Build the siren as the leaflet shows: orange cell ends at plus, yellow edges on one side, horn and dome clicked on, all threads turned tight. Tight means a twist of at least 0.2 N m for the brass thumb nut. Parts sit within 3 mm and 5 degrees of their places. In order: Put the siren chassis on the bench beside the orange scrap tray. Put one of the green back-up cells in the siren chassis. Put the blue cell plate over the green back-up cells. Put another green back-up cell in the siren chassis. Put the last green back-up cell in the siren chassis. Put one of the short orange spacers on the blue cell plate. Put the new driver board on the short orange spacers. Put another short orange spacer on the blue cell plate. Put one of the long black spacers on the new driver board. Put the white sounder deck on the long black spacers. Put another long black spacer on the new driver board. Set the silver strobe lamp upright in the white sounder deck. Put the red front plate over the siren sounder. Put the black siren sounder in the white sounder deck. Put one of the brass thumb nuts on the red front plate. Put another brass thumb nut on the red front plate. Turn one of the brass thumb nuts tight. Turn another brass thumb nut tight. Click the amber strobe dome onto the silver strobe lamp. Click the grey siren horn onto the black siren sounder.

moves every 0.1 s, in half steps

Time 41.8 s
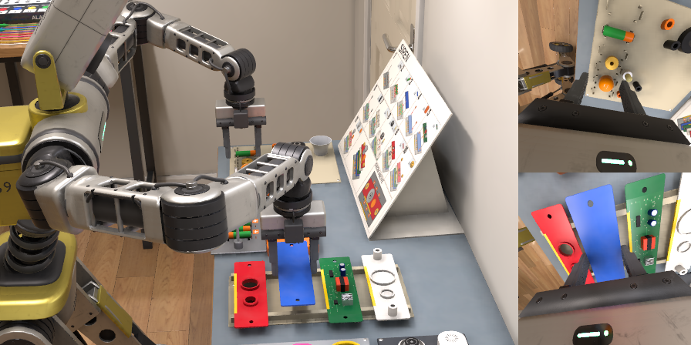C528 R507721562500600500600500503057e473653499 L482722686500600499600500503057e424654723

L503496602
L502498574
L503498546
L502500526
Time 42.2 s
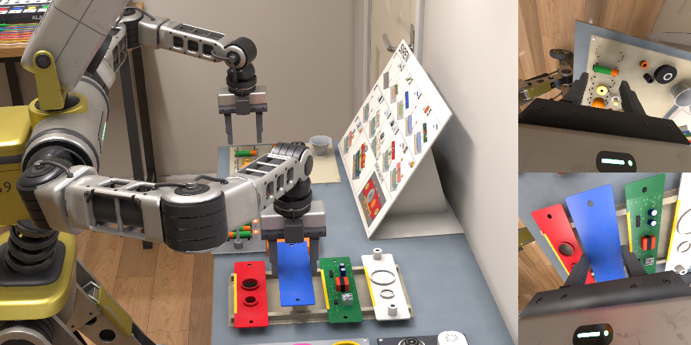C528 R507721562500600500600500503057e473653499 L483722700500600499600500503057e416658725

L501500513
hold
hold
hold
hold
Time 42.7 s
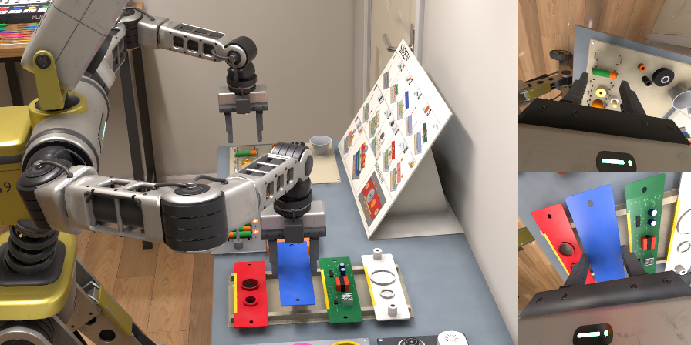C528 R507721562500600500600500503057e473653499 L483722701500600500600500503057e416658725

L500520500
L500540500
L500540500
L500526500
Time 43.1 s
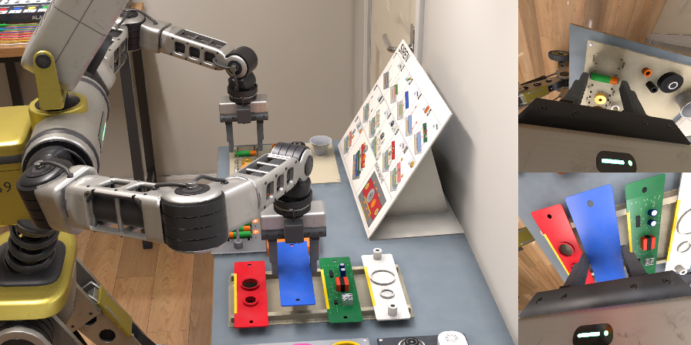C528 R507721562500600500600500503057e473653499 L483729701500600500600500503057e417659725

L500512500
L500506500500500500485
hold
hold
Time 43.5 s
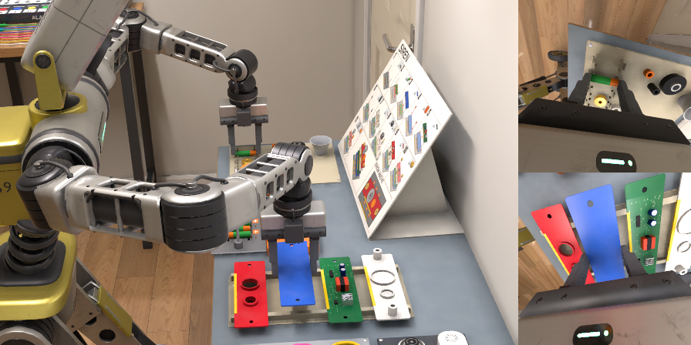C528 R507721562500600500600500503057e473653499 L483730701500600500600500503049e417659725

hold
L500494500
L501460498
L500424490
L498412453
